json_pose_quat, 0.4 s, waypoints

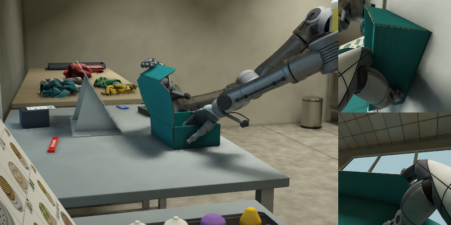R 828 -205 1010, 69 72 -5, 9 -1 100, 70, tips 11 6 134, 24 92 135, 7 93 136, -11 94 131. L 747 7 811, 69 0 -72, 1 100 1, 4, tips 17 -41 133, 24 -61 135, 6 -61 135, -11 -61 131. Base. Camera 1225 1448 1182, -27 -95 -18, -96 27 0
{"right": {"position": [0.828, -0.205, 1.010], "rotation": [0.233, 0.291, 0.665, 0.647], "gripper": 0.070, "thumb": [0.011, 0.006, 0.134], "index": [0.024, 0.092, 0.135], "middle": [0.007, 0.093, 0.136], "ring": [-0.011, 0.094, 0.131]}, "left": {"position": [0.747, 0.007, 0.811], "rotation": [0.374, 0.007, 0.927, 0.002], "gripper": 0.004, "thumb": [0.017, -0.041, 0.133], "index": [0.024, -0.061, 0.135], "middle": [0.006, -0.061, 0.135], "ring": [-0.011, -0.061, 0.131]}, "base": [0.000, 0.000, 0.000]}

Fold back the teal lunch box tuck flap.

{"right": {"position": [0.806, -0.203, 0.978], "rotation": [0.216, 0.304, 0.674, 0.638], "gripper": 0.073, "thumb": [0.011, 0.005, 0.134], "index": [0.025, 0.093, 0.136], "middle": [0.007, 0.096, 0.136], "ring": [-0.011, 0.097, 0.131]}, "left": {"position": [0.747, 0.008, 0.807], "rotation": [0.373, 0.008, 0.928, 0.003], "gripper": 0.000, "thumb": [0.010, -0.065, 0.123], "index": [0.023, -0.048, 0.129], "middle": [0.006, -0.053, 0.131], "ring": [-0.011, -0.059, 0.130]}}
